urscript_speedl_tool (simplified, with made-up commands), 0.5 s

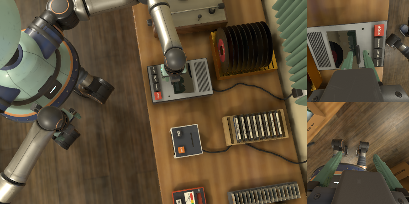R -286 1162 133, 0 100 0, -59 0 -81, 80. L 71 1235 327, 1 100 0, -99 1 -16, 25. Camera 1331, 0 98 19, 100 0 0

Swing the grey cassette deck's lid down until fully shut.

right: speedl(in_tool([0.000, 0.000, 0.000, 0.00, 0.00, 0.00]), a=5)
right: rq_move(0)
left: speedl(in_tool([-0.001, 0.016, 0.052, 0.00, 0.00, 0.00]), a=5)
left: rq_move(176)
